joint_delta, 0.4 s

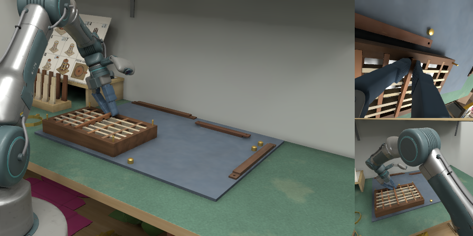R joints -27 41 78 -24 71 -142, 619 196 70, 6 -41 -91, -3 -91 41, 9. Torso joints 78. Base. Camera -371 -696 506, 80 51 -32, 55 -83 6

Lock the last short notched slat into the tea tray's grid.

R499500505499495501491
